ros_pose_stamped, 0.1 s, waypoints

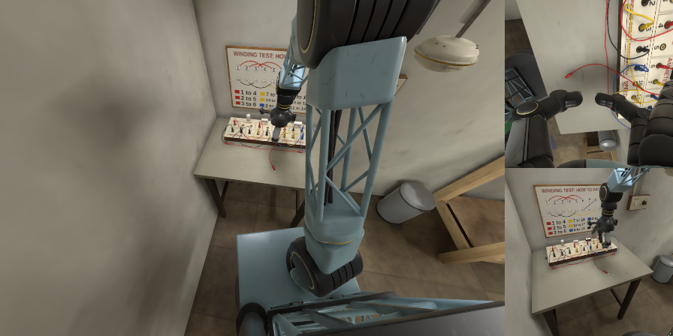R 634 -4 181, 3 3 -100, 91 -41 1, 20, tips 0 -22 157, 30 125 157, 0 20 160, -30 124 157. Base. Camera 13 195 787, 58 -7 -81, -12 -99 0
pose: {position: {x: 0.6336, y: -0.0040, z: 0.1811}, orientation: {x: -0.839, y: -0.544, z: -0.020, w: 0.004}}
gripper: {position: 0.0196}
thumb: {thumb_x: 0.0000, thumb_y: -0.0225, thumb_z: 0.1574}
index: {index_x: 0.0303, index_y: 0.1249, index_z: 0.1568}
middle: {middle_x: 0.0000, middle_y: 0.0204, middle_z: 0.1601}
ring: {ring_x: -0.0303, ring_y: 0.1241, ring_z: 0.1573}
base: {forward: 0.0000, left: 0.0000, turn_left: 0.000}

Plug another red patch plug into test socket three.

pose: {position: {x: 0.5945, y: -0.0007, z: 0.1715}, orientation: {x: -0.938, y: -0.346, z: -0.015, w: -0.020}}
gripper: {position: 0.0195}
thumb: {thumb_x: 0.0000, thumb_y: -0.0224, thumb_z: 0.1576}
index: {index_x: 0.0303, index_y: 0.1243, index_z: 0.1573}
middle: {middle_x: 0.0000, middle_y: 0.0211, middle_z: 0.1601}
ring: {ring_x: -0.0303, ring_y: 0.1239, ring_z: 0.1574}
